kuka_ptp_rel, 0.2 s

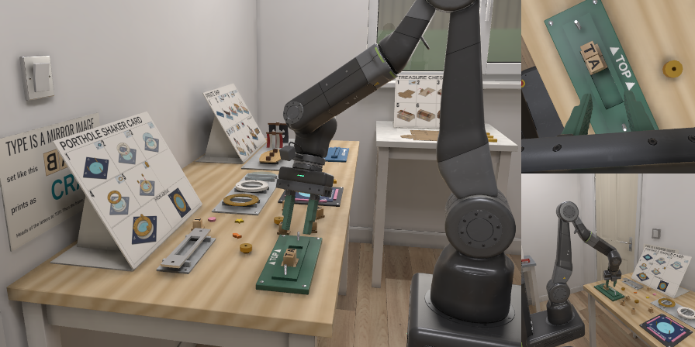R joints 2 17 107 26 54 -93, 410 6 69, 9 35 -93, 97 -25 0, 40. Torso joints 301. Base. Camera 179 961 452, 30 -92 -26, -95 -31 -1

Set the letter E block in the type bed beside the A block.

PTP_REL {A1 4.48, A2 -1.31, A3 1.39, A4 0.23, A5 -3.19, A6 7.90}
